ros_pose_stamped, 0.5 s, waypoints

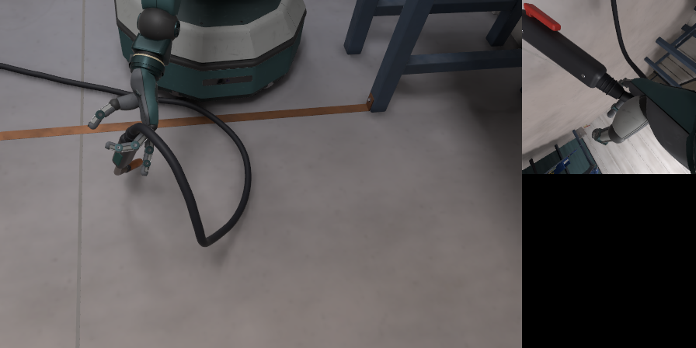R 647 -303 373, 49 -85 -19, 73 52 -45, 70, tips 15 13 124, 25 136 105, 4 61 125. Base. Camera 1254 -224 1102, -54 20 -81, 22 97 10
pose: {position: {x: 0.6466, y: -0.3030, z: 0.3727}, orientation: {x: 0.218, y: 0.740, z: -0.441, w: 0.459}}
gripper: {position: 0.0705}
thumb: {thumb_x: 0.0152, thumb_y: 0.0129, thumb_z: 0.1243}
index: {index_x: 0.0251, index_y: 0.1357, index_z: 0.1054}
middle: {middle_x: 0.0044, middle_y: 0.0610, middle_z: 0.1253}
base: {forward: 0.0000, left: 0.0000, turn_left: 0.000}

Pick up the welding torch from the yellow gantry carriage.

pose: {position: {x: 0.6477, y: -0.2996, z: 0.3746}, orientation: {x: 0.223, y: 0.744, z: -0.435, w: 0.457}}
gripper: {position: 0.0694}
thumb: {thumb_x: 0.0155, thumb_y: 0.0131, thumb_z: 0.1241}
index: {index_x: 0.0250, index_y: 0.1359, index_z: 0.1052}
middle: {middle_x: 0.0044, middle_y: 0.0596, middle_z: 0.1245}
